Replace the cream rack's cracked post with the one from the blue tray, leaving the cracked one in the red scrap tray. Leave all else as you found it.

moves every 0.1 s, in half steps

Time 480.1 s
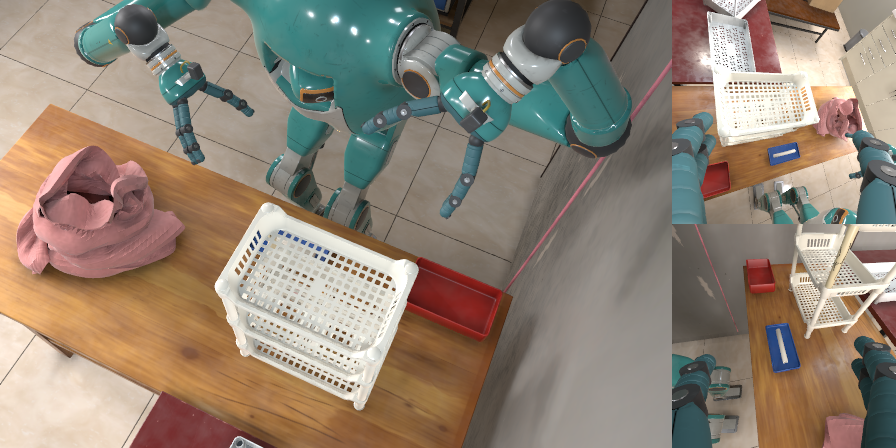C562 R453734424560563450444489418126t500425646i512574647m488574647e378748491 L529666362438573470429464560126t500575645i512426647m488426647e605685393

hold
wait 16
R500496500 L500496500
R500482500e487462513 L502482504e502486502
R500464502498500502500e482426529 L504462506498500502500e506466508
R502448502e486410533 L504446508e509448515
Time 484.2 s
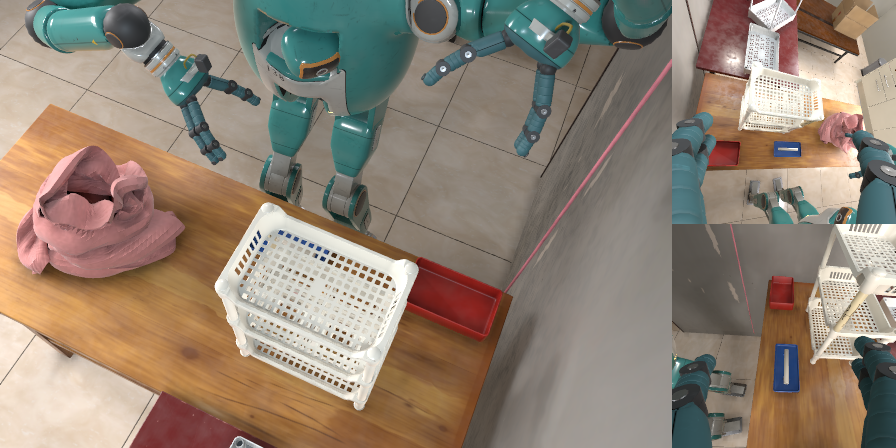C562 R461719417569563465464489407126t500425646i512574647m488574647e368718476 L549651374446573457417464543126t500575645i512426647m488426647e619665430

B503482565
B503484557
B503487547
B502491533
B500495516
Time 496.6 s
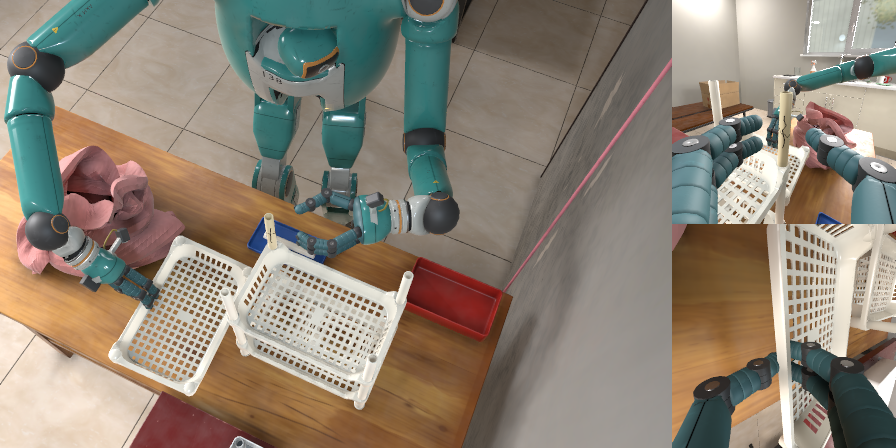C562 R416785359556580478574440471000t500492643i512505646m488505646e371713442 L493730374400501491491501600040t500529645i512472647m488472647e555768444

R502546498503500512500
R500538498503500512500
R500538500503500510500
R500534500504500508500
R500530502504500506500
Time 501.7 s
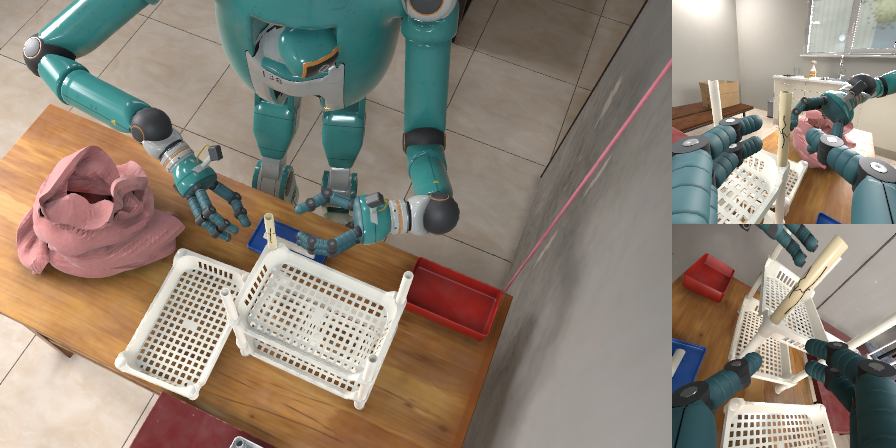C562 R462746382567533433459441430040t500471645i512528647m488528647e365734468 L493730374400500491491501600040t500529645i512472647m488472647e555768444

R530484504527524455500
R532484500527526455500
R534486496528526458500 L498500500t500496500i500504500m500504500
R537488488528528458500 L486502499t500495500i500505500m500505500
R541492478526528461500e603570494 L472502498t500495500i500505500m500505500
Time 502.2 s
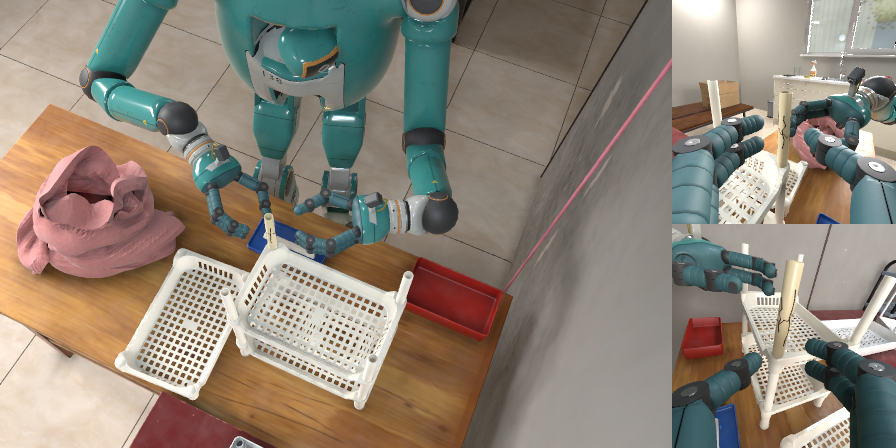C562 R470742382562526426429479433040t500471645i512528647m488528647e386758472 L492730374400501491491501600037t500528645i512473647m488473647e554768444

R542500466518520473500 L468502496t500498500i500502500m500502500
R539504456509510486500 L468500498t500495499i500504499m500504499e476500499
R535508456504504494500 L472500498t500498500i500501500m500501500
R530508462 L474500499t500495499i500504499m500504499
R522508471 L480502499t500501500i500500501m500500501
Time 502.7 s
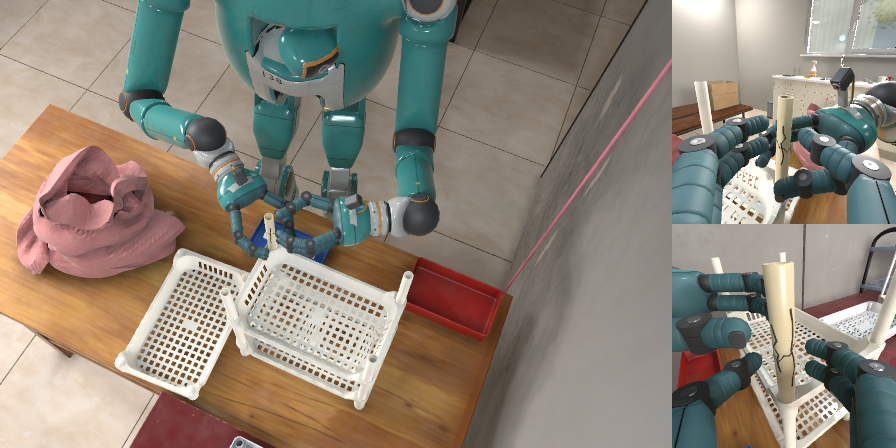C562 R481743370557524421419501442040t500471645i512528647m488528647e403764464 L484730373400500491491501600026t500522645i512478646m488478646e549768443

R515506479 L482500499
R507512488 L486500499
R502518496 L490500499t500497501i500504500m500504500
R500524500 Li500506500m500506500
R500522502 Lt500496500m500506499
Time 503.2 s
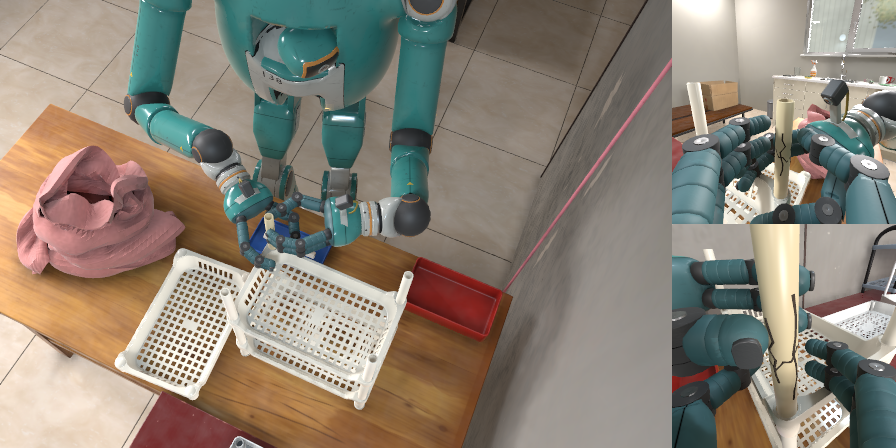C562 R483746367557524421419500442040t500471645i512528647m488528647e405764464 L480730373400500491491501600023t500520646i512481647m488481647e547767443

R500522500 L500502500t500495500i500506500m500506500
R500522500 Lt500494500i500506500m500506500
R498524500 Li500506500m500505500
R498526500 Lt500495500i500501499m500500499
Lt500498499i500503499m500503499
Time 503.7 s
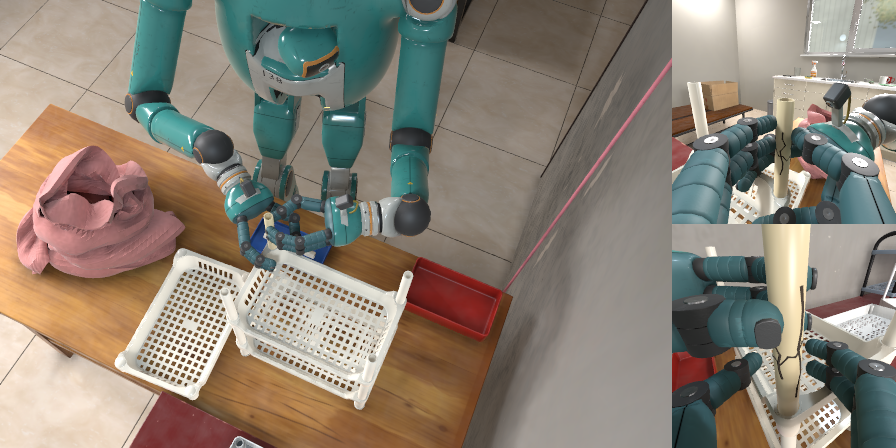C562 R483747368557523421419498442041t500471645i512528647m488529647e405765465 L480731373400500491491501600012t500515646i512486648m488485647e548767443

R498526498 Lt500495497i500506497m500506497
Lt500492496i500509497m500509497
Li500510497m500509497
Lt500494498i500507498m500507498
L498500498t500498499i500502499m500502499
L496500498t500501500i500499500m500499500
Rm500498500 Lt500502500i500497500m500497500
L496498498t500495498i500506498m500505498
L496498498t500481492i500518493m500516494
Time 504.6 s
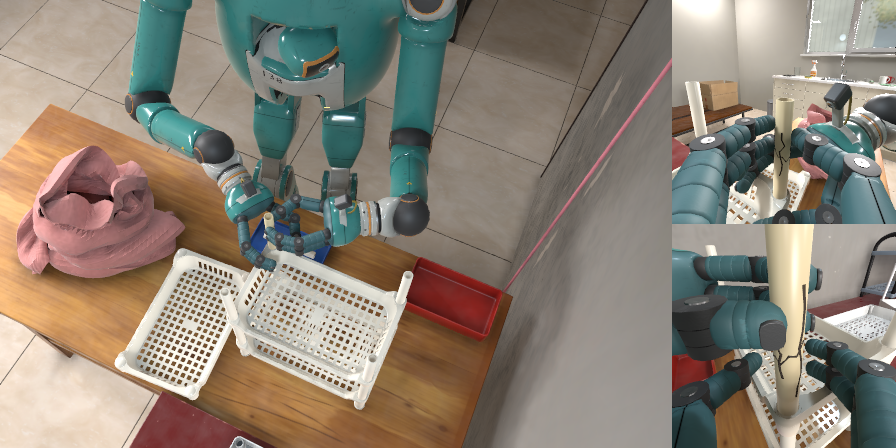C562 R483747367556523421419497442041t500471645i512528647m488528647e405765464 L480731373400501491491501600012t500514645i512485647m488485646e547767443

Lt500470483i500527487m500526488
Lt500467479i500529485m500528486
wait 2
Lt500469480
L498492498500500502500
L498486498
L498480498
R498526500 L498484498
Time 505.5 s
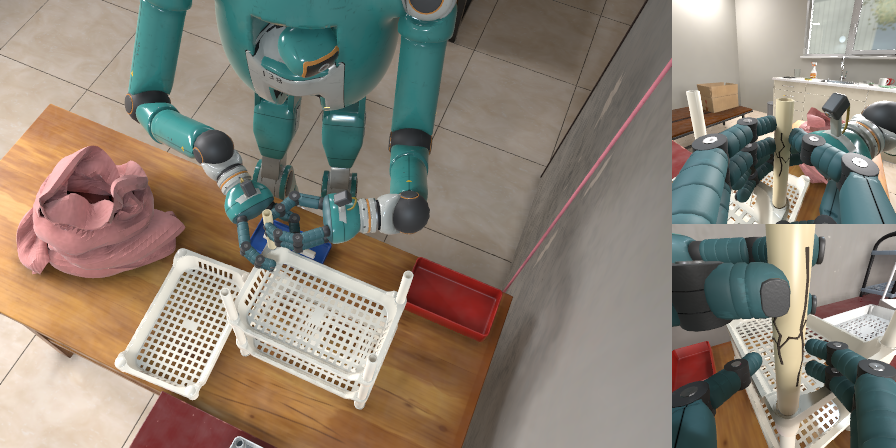C562 R483747367556523421419497442040t500471645i512528647m488528647e405765464 L480728373400500491491501600009t500512644i512486647m488487646e547767442

L500488498
L500488496
L500494496
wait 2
L500500498
R498522500 Lt500471483i500526487m500525488
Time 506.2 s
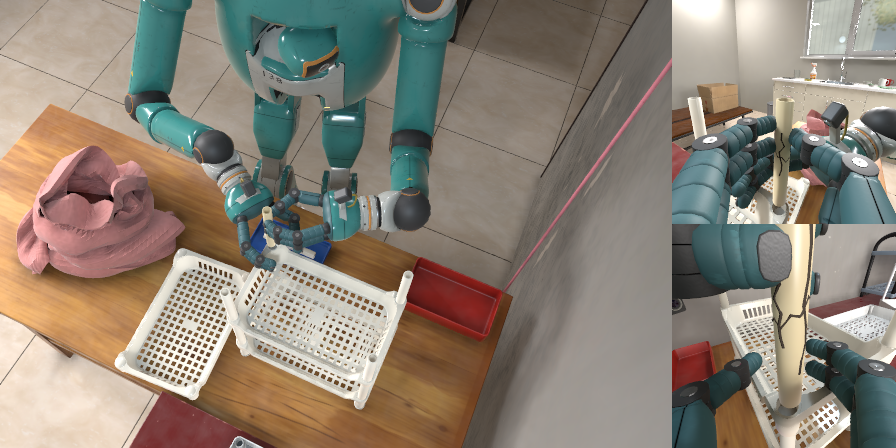C562 R483747367556523421419497442040t500471645i512528647m488528647e405765464 L480725373400500491491501600009t500512644i512486647m488487646e547766441

R498502500 L500492498t500476486i500523489m500521490
R498482500 L500482498t500479489i500520491m500519492e495496490
R491478510 L500476498t500481491i500518492m500517493e495492488
R485484521 L498476500t500482492i500517493m500516494e497492488
R478494533m500501500 L500476500t500483492i500516493m500515494e499492488
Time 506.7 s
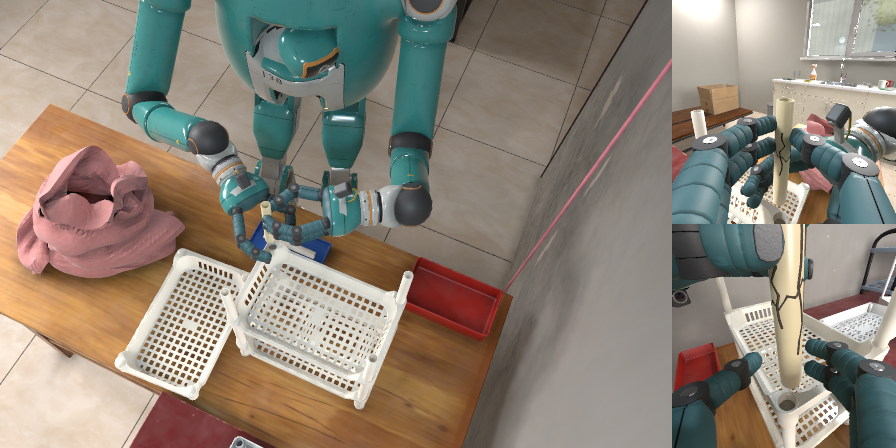C562 R481743371557524421419500442040t500471645i512528647m488527647e404764464 L479720373400500491491501600010t500513645i512486647m488486646e547765438

R472498542 L508478500500500498500t500484493i500515494
R465496546502498502500e458496536 L538480502499498488500m500514495
R467500550506496504500t500504500i500496500m500497500e448486529 L572490504497496476500t500485493i500514494m500513495
R477510553515484515500t500503499i500497499m500497499e430462500 L596514504496494466500
R485524555527470526500t500508498i500493498m500493498 L606538502494492460500
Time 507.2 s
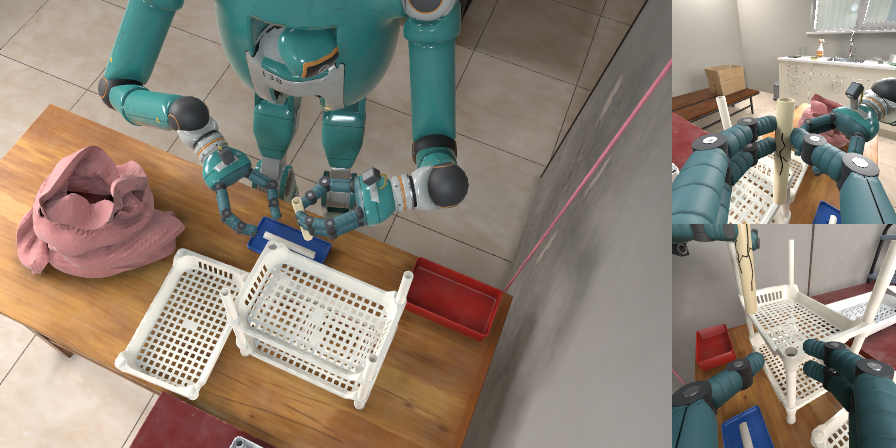C562 R473744384561535429424499435035t500473645i512525646m488525646e391761471 L496719373403520486487506599010t500513645i512486647m488486647e558762434

R493536550534464532500t500502500i500498500m500498500 L606554498494490458500i500513495
R502542542536464532500t500507499i500495499m500495499 L600560496495490456500e579484515
R508546537536466536500t500500501i500500501m500500501 L597566492493492454500e571482516
R512548531534470538500t500498501i500501501m500501501 L597570490493492454500e569482520
R517552521534474542500 L593574489495492454500e565482522
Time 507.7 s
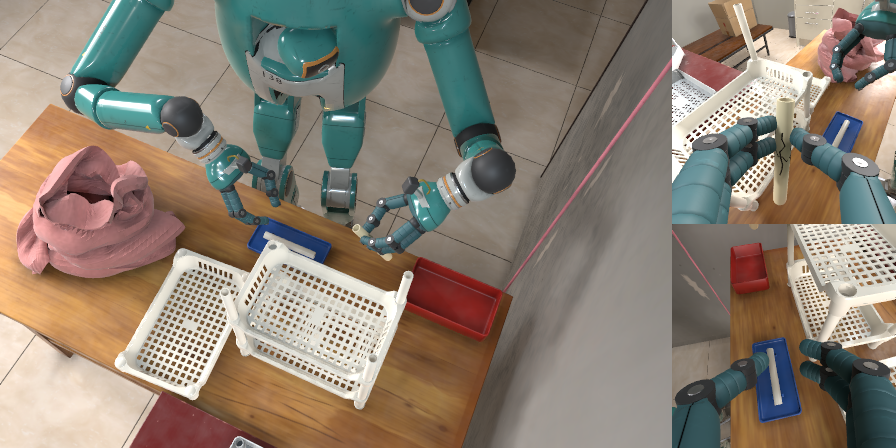C562 R474757396559573465447502415029t500476645i512523647m488523646e380744455 L524737371421556475484519597010t500513645i512486647m488486647e581757438

R521554515531478546500 L591576487495492452500e565478524
R526556507527486550500i500501500 L587576485495492452500e576466528
R528564504525490552500 L585578485497494454500
R530572500523492553500 L583582487497498456500
R528576498521496553500 L581584487498500458500
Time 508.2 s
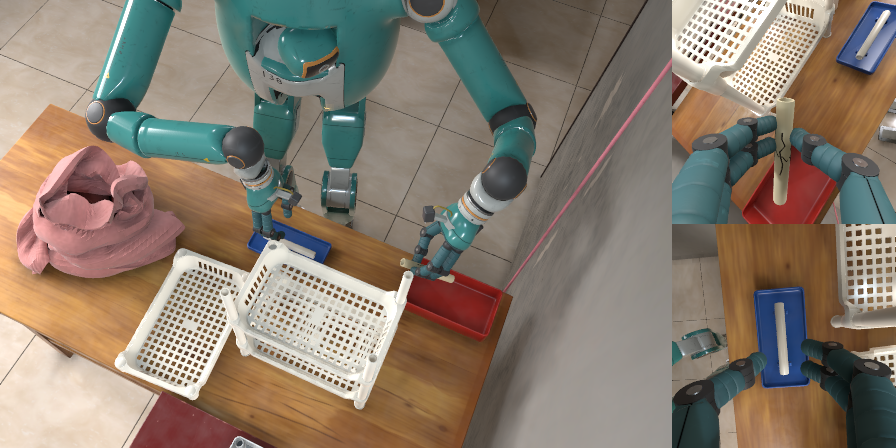C562 R481776398519598492457501410032t500475646i512524647m488523647e399735432 L548760367454583469490529595010t500513645i512486647m488486647e598750445

R522566497516496543500 L577588488500500458500
R514554499512496529500 L569590492500502460500e517494517
R506532500507498514500 L544576497500502468500e505504512
L524560499499500478500e499506510
L510532499499500488500e498504506
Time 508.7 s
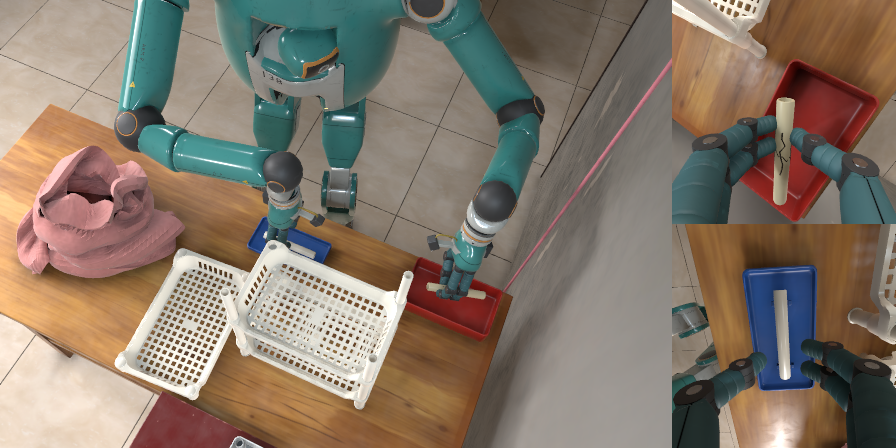C562 R483785398500600501459500409032t500475646i512524647m488523647e414734426 L562779365478593470499531595010t500513645i512486647m488486647e602748449

L502510500
R502502500500500500500
hold
R500502500 L498504500
R500520502 L498524500
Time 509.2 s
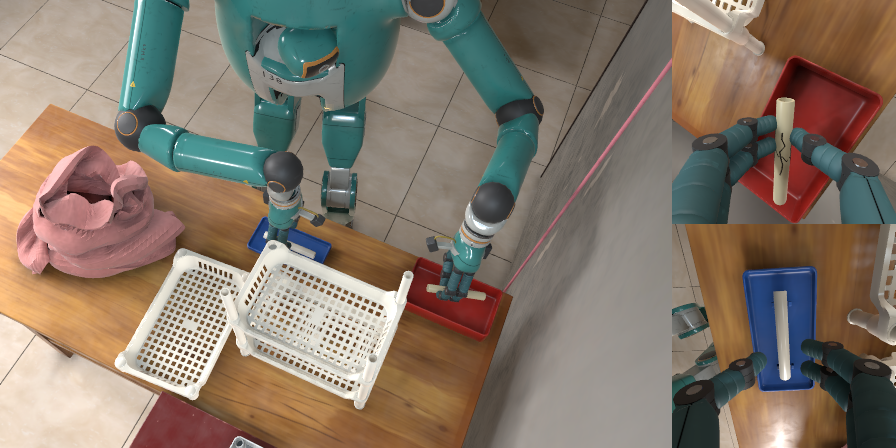C562 R483786398500600500459500409032t500475646i512524647m488523647e414734426 L562781365480593469500531595010t500513645i512486647m488486647e602749449

R500538502 L500544500
R500544502 L500548500
R500538500 L500542500
R502534500 L500534500e490512507
R502530502t500504500i500495500m500495500 L500522500t500489495i500510496m500509496e492510506
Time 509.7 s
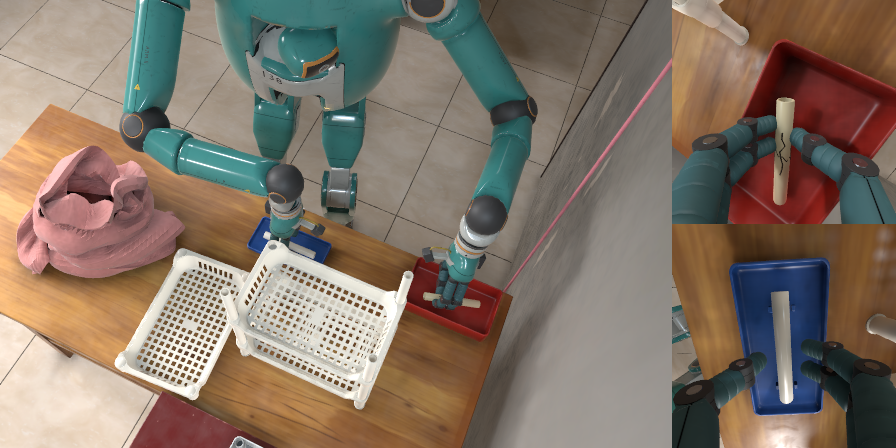C562 R483796398500600500459500409032t500475646i512524647m488523647e415738429 L562792365479593470500531595010t500513645i512486647m488486647e600752452

R500522502t500505500 L500510500t500496499i500503499m500503499e496504502
R500516500t500505500i500495500m500495500 Lt500501500i500499500m500499500
Rt500505500i500494500m500494500 Lt500502500i500498500m500498500
R500506502t500505500i500495500m500495500 Lt500503500i500497500m500497500
Rt500505500i500495500m500495500 Lt500504500i500496500m500496500
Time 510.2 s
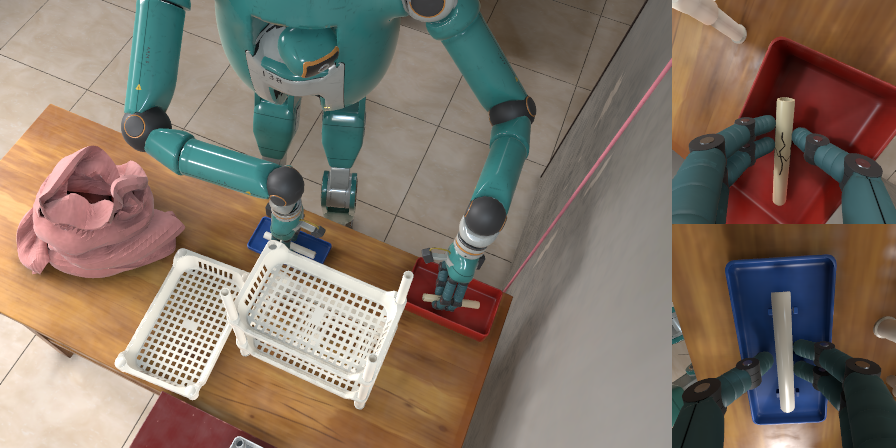C562 R483798398500600500459500409017t500482645i512516647m488516647e415739430 L562793365479593469500531595016t500517645i512484647m488484647e599752452

Rt500505500i500495500m500495500 Li500496500
Rt500505500i500495500m500499500
Rt500505500i500499500 Lt500502500
Rt500505498i500496498m500495498
Rt500510495i500491496m500489496
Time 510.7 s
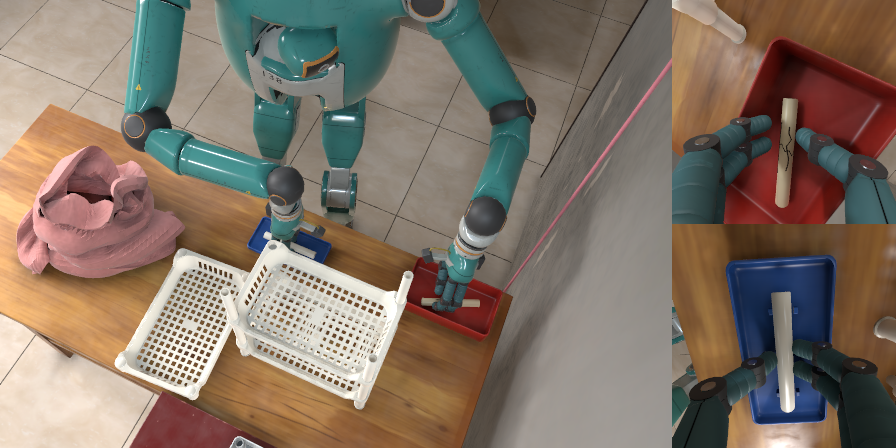C562 R483798398500600500459500409012t500486646i512515647m488515647e415740430 L562793365479593470500531595023t500520645i512480647m488481647e599752452

R498506500t500515492i500486494m500485494 L500498498
R498494500t500514493 L500488498500502500500
R500480502m500487495 L500478500
R500456500498500498500 L502472500
R500436498494502492500t500514494 L500472498t500504500i500496500m500496500
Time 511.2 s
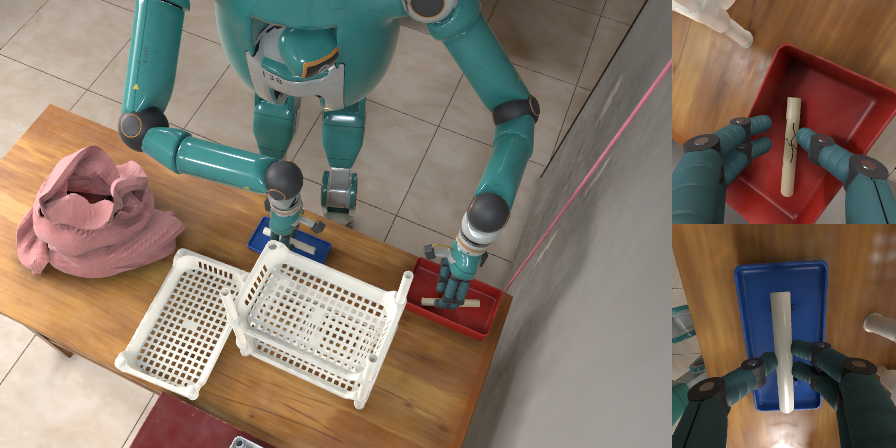C562 R483792398502600499459500409010t500486645i512513646m488513646e414738429 L562788365479593470500531595023t500521645i512480647m488481647e601751451

R502412496491506477500 L500464498t500512500i500488500m500487500
R504398496488508463500e441486509 L500456498498500498500t500513500i500487500m500487500e503490488
R506396498485506455500 L498458496490498491500
R508400500481504451500 L496468494483496483500
R506406494477504451500 L498472494481498479500
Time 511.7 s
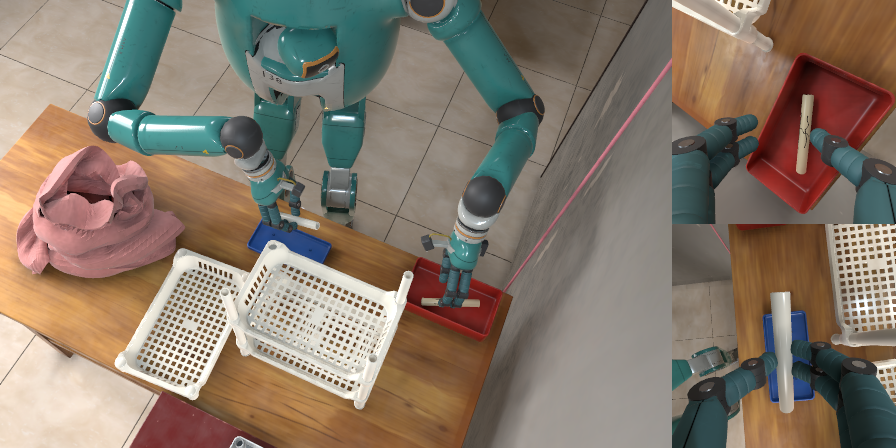C562 R486764397538591483454503411010t500486645i512513646m488513646e400736433 L562778364488591461502539592049t500534645i512467647m488468647e602748449

R505408484475508452500 L500472494481498479500e514486499
R500410472474514458500 L500474492479496481500e520476495
R496412458472522462500 L498476492479496481500
R495418446472530466500 L498478494483498483500
R494428438474534470500 L498484496489500489500
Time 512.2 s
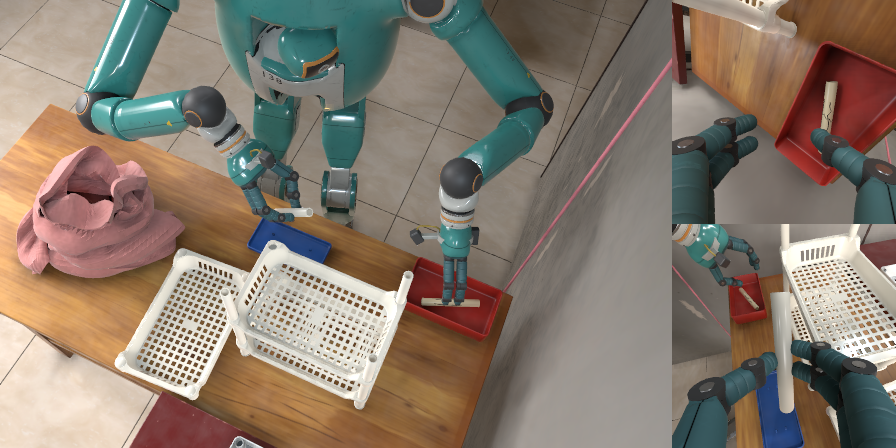C562 R486740386560564453438500421010t500486645i512513646m488513646e392740440 L562771362504584446508554584050t500534645i512467647m488467647e606745449

R492438433474538472500 L500492498494500494500
R490452435473538474500
R493472454479530481500
R496492472487520487500
R497500486492510494500
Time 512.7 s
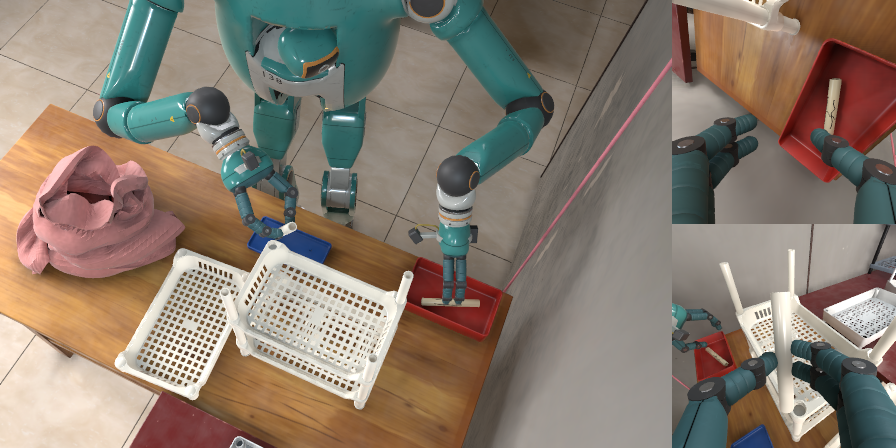C562 R484730373554544428420500440010t500486645i512513646m488513646e398747443 L562770361506583444509555583050t500534645i512467647m488467647e606744448

hold
hold
hold
R492514496
R484522493
R484520493
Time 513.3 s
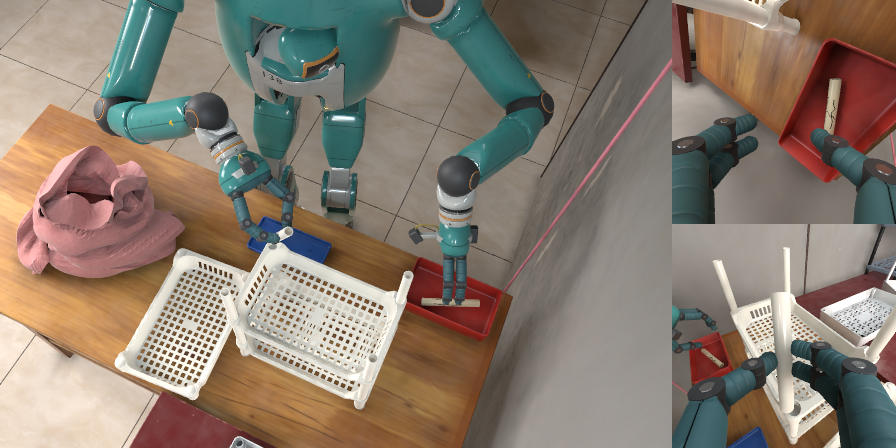C562 R482733371554542427419500441010t500486645i512513646m488513646e396749446 L562771361506583445509555583050t500534645i512467647m488467647e606744448

R492514496
R496512498e494500504
R500510498e496498502
R502506496
R504502494
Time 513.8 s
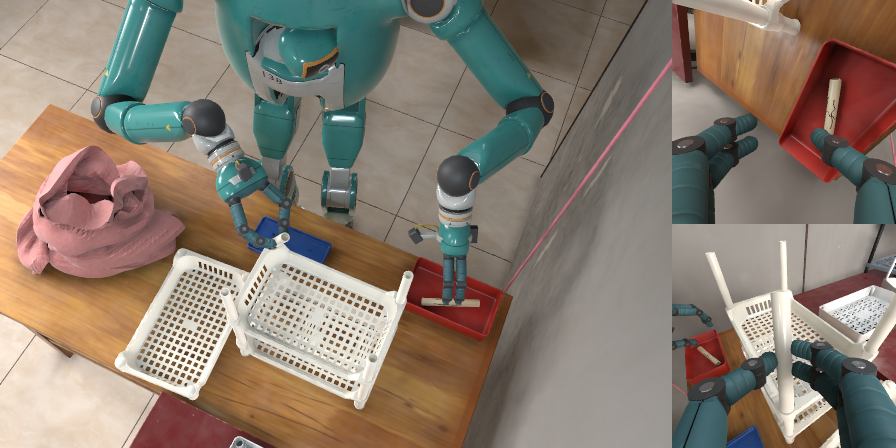C562 R481736370554542427419500441010t500486645i512513646m488513646e395749447 L562770361506583444509555583050t500534645i512467647m488467647e606744448

R504502496496500496500
R502500500490500491500
R496500504487500489500
R494500504483500489500
R496502508481502487500
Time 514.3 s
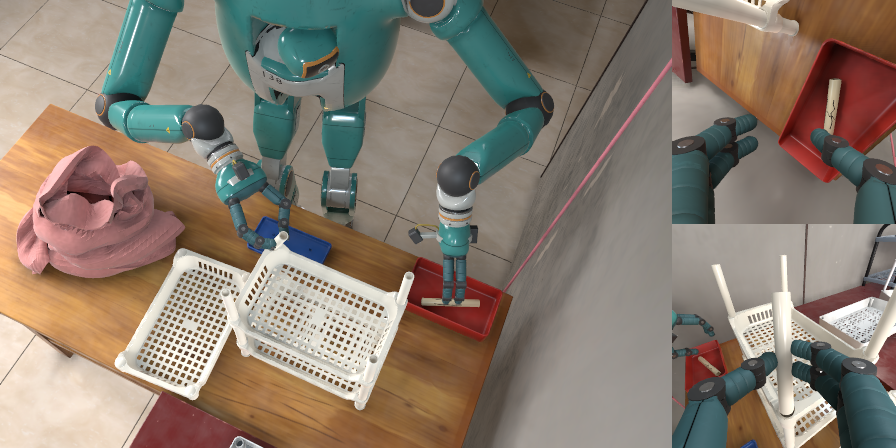C562 R481736370556531423419501441010t500486645i512513646m488513646e395754453 L562770361506583445509555583050t500534645i512467647m488467647e606744448

R497504512481502487500
R495504510483500487500
R492506508485500489500
R494508508487500489500
R496506508487500489500
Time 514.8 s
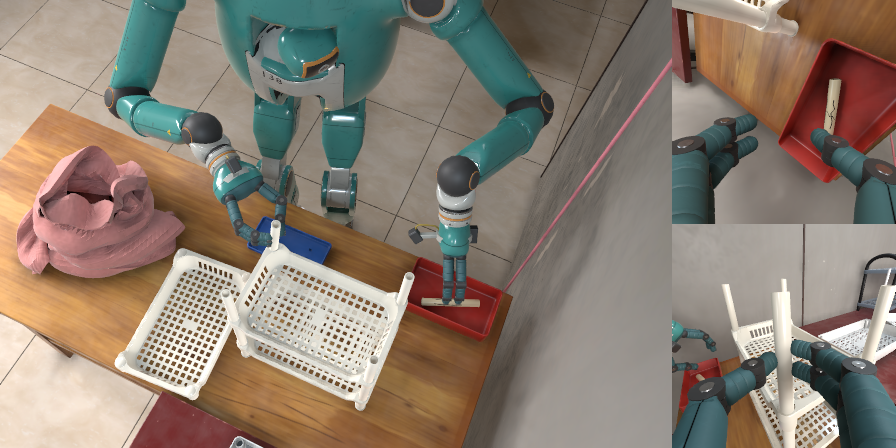C562 R479736373558512420419500441010t500486645i512513646m488513646e396761465 L562771361506583445509555583050t500534645i512467647m488467647e606744448

R496506508488500491500
R496504506490500493500
R498502504
hold
hold
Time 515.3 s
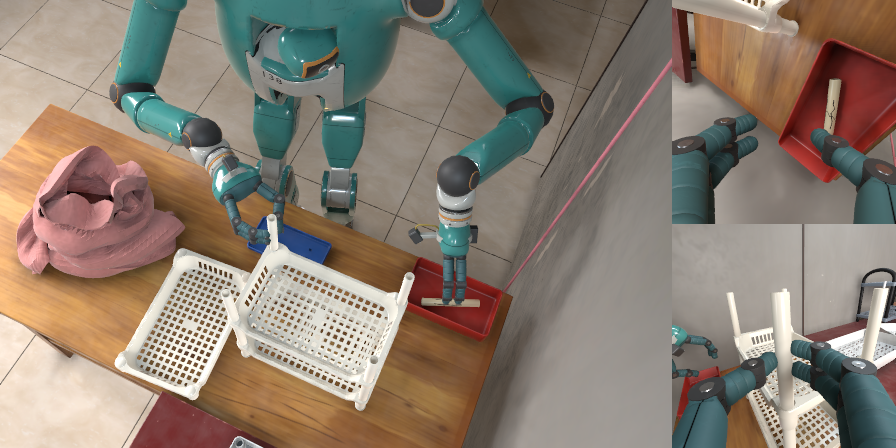C562 R478736374558504419419500441010t500486645i512513646m488513646e396764471 L562770361506583445509555583050t500534645i512467647m488467647e606744448

hold
R500504500498500498500t500507497i500494498m500494498
R498508500496500498500t500499500i500499500m500499500
R498510502496500498500t500498500i500502500m500501500
Rt500498500i500503500m500503500
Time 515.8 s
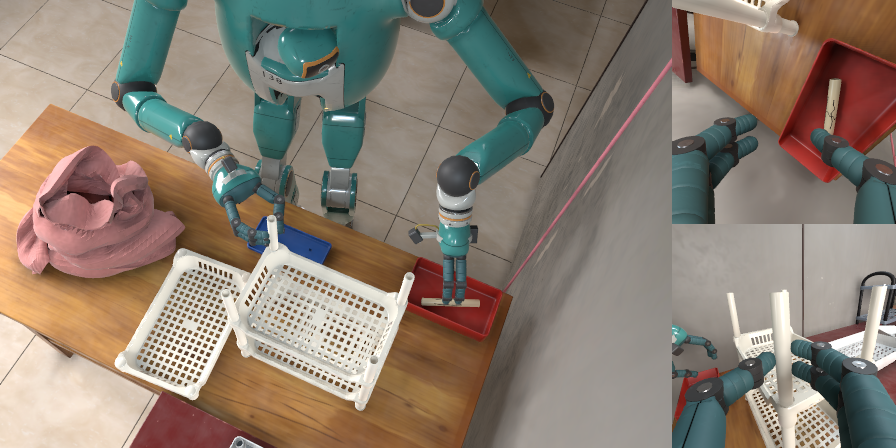C562 R478738374558501419419500442014t500484645i512515646m488514647e396764473 L562770361506583445509555583050t500534645i512467647m488467647e606744448

R500488500504498502500t500497500i500504500m500504500
R500468498512500507500t500495500i500505500m500506500
R498448498517500511500e482462437
R500434500523500515500i500503500e477444413
R500428500527500520500i500502500
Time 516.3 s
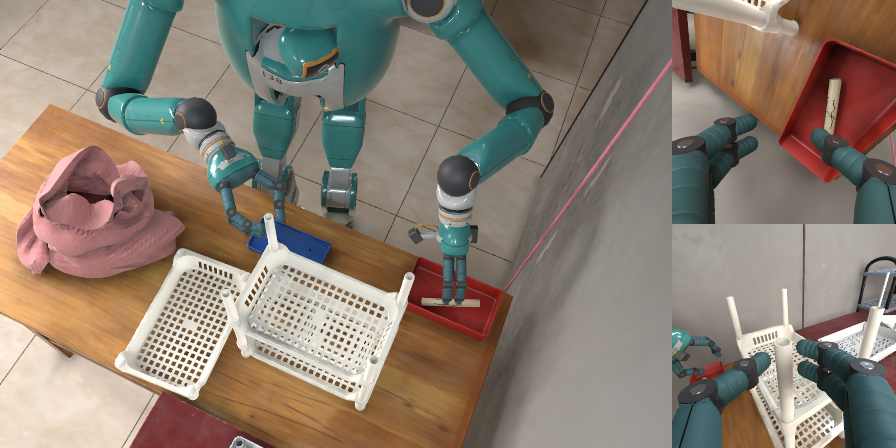C562 R478726374558519421419501441024t500479645i512520646m488520647e393757460 L562770361506583445509555583050t500534645i512467647m488467647e606744448

R502430500527500520500
R510442503523500515500
R518458507517500513500
R522478509510500509500 L500500500
R520498509
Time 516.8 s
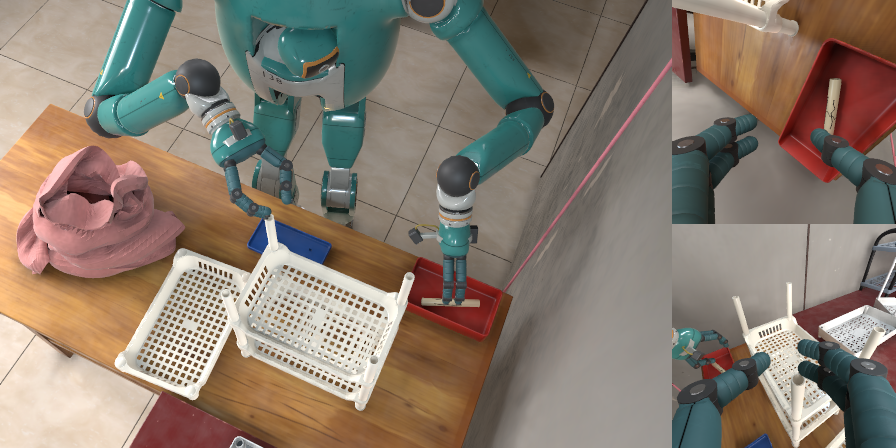C562 R482715376555538425419501441025t500479645i512521646m488521647e396742439 L563771361506583445509555583050t500534645i512467647m488467647e606744448

R512512505
R504518502
R500516500
R500512500
R500514500
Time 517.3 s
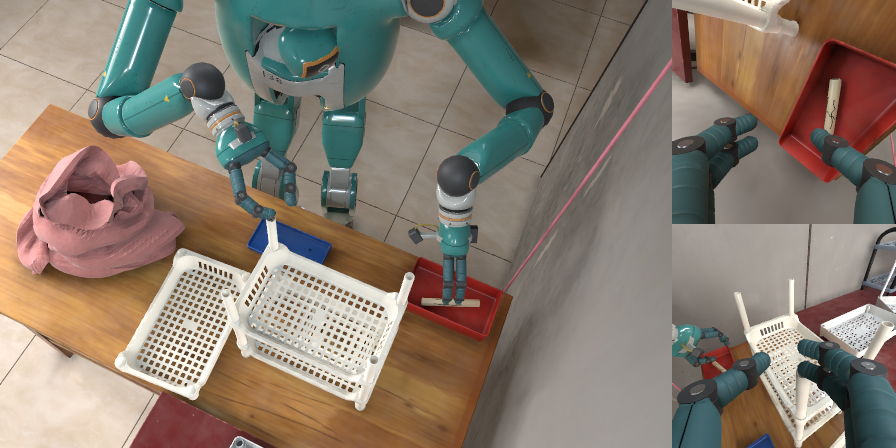C562 R483718376555537425419500441025t500479645i512521646m488520646e397744441 L562770361506583444509555583050t500534645i512467647m488467647e606744448

R498518500
R498522500e491504510
R498526500m500502501
R500530500
R500534500
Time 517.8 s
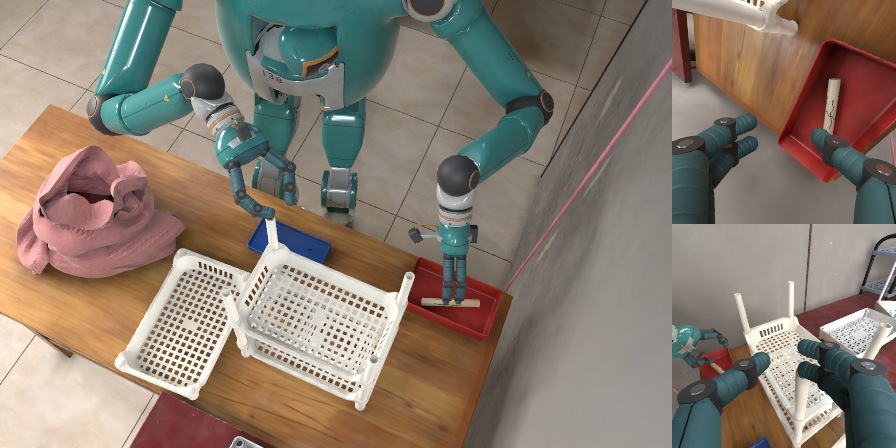C562 R482718377555534424419499441025t500478645i512521646m488520646e395744442 L562771362506583445509555583050t500534645i512467647m488467647e605744448

hold
Rm500502502
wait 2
Rm500502502
hold
R498538498
R498540498m500502502
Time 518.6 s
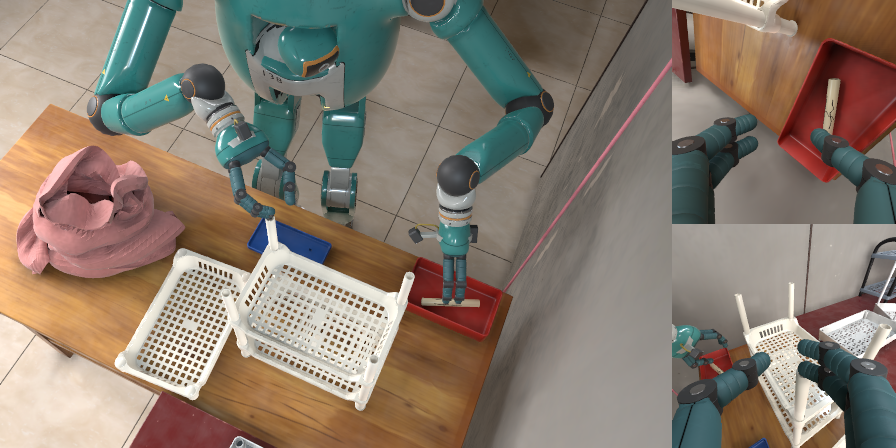C562 R482718377555533423419498441025t500478645i512521646m488521646e395745443 L563771362506583445509555583050t500534645i512467647m488467647e605744448

R500542496
R500546496m500503502
hold
hold
hold
R500528494
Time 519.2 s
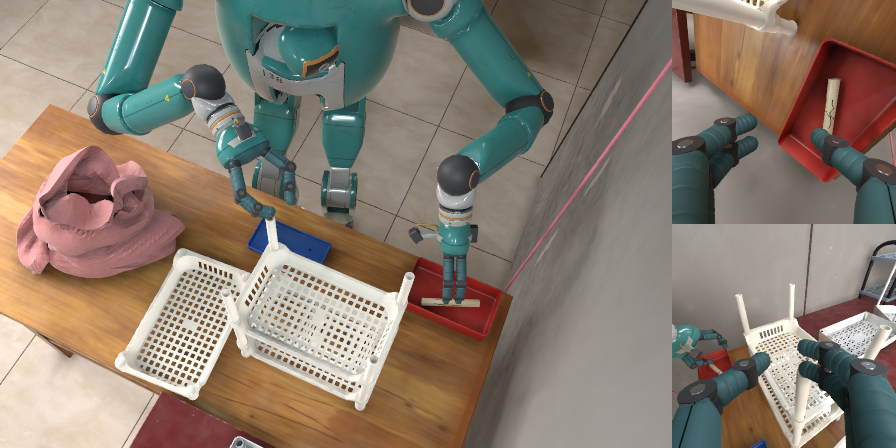C562 R482718377555532423419497441025t500478645i512521646m488521646e395745443 L563771362506583445509555583050t500534645i512467647m488467647e605744448

R500512494
R500496494
R498482494
R490480491m500501501
R481490489500500496500m500499499
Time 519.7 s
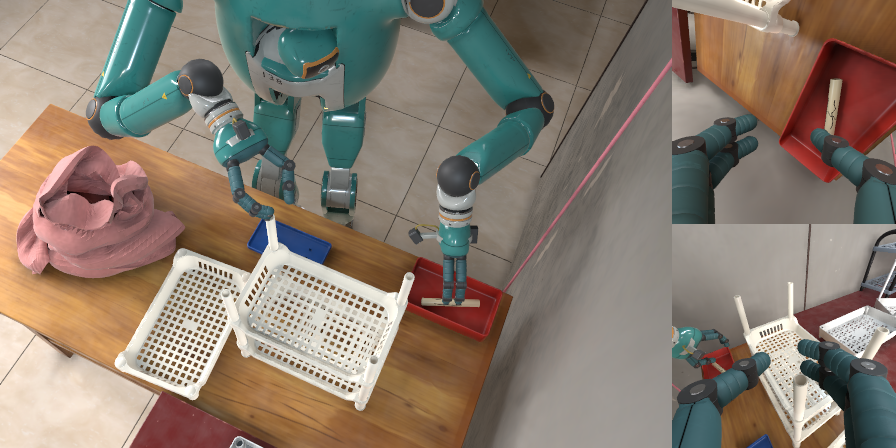C562 R482716376555537425419500441026t500478645i512521646m488523648e396742439 L562770361506583444509555583050t500534645i512467647m488467647e606744448

R477516489492500492500m500498498
R480540491483500487500e478552569
R490556497475500483500e487570589
R496562502471500480500e500574600
R500558502471500478500e512568599
